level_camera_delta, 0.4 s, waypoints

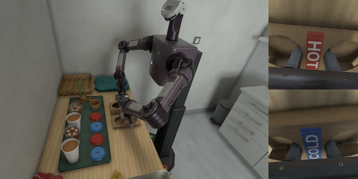R -28 816 938, 10 92 -38, 97 0 25, 39. L 6 820 800, -10 92 38, -97 0 -24, 38. Base. Camera 838, 5 55 83, 100 -9 0

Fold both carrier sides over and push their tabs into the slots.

R500502497502500501496 L500501500500500500496 B500500500
